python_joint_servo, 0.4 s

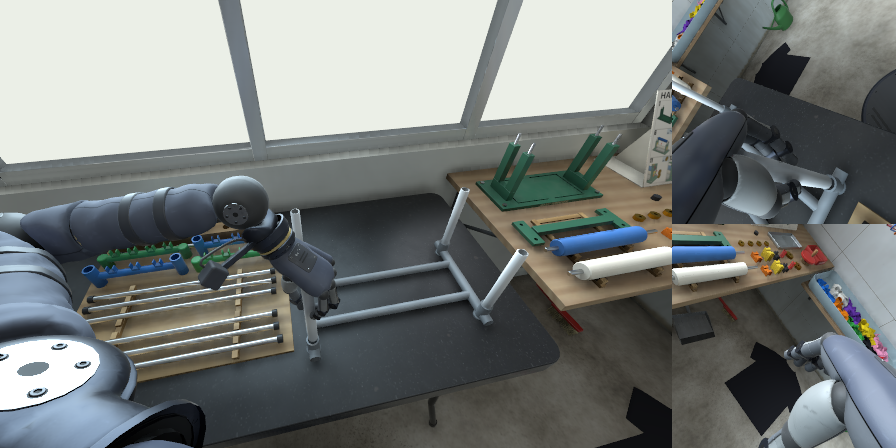R joints 98 97 -67 130 -103 96 -123, 381 -440 343, 0 0 -100, 88 -48 0, 96, tips 15 -12 123, 21 106 124, 4 106 125, -13 107 122, -28 104 102. L joints 50 73 -52 136 95 -67 -26, 340 192 175, 1 8 -100, -12 99 7, 13, tips 15 -32 124, 24 -59 125, 6 -61 124, -10 -43 56, -22 -42 51. Torso joints 641. Base. Head 26 43. Camera 125 36 618, 66 32 -68, 43 -90 0
right.servo_j([1.717, 1.696, -1.175, 2.263, -1.799, 1.669, -2.155])
right.gripper.move(0.096)
right.move_thumb(0.015, -0.012, 0.123)
right.move_index(0.021, 0.106, 0.124)
right.move_middle(0.004, 0.106, 0.125)
right.move_ring(-0.013, 0.107, 0.122)
right.move_little(-0.028, 0.104, 0.102)
left.servo_j([0.872, 1.273, -0.900, 2.376, 1.658, -1.176, -0.458])
left.gripper.move(0.013)
left.move_thumb(0.015, -0.032, 0.124)
left.move_index(0.024, -0.059, 0.125)
left.move_middle(0.006, -0.061, 0.124)
left.move_ring(-0.010, -0.043, 0.056)
left.move_little(-0.022, -0.042, 0.051)
torso.move(0.641)
base.move(0.000, 0.000, 0.000)
head.move(0.449, 0.751)

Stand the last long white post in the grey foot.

left.servo_j([0.840, 1.274, -0.917, 2.371, 1.624, -1.149, -0.474])
left.gripper.move(0.000)
left.move_thumb(0.016, -0.041, 0.121)
left.move_index(0.023, -0.055, 0.123)
left.move_middle(0.006, -0.059, 0.123)
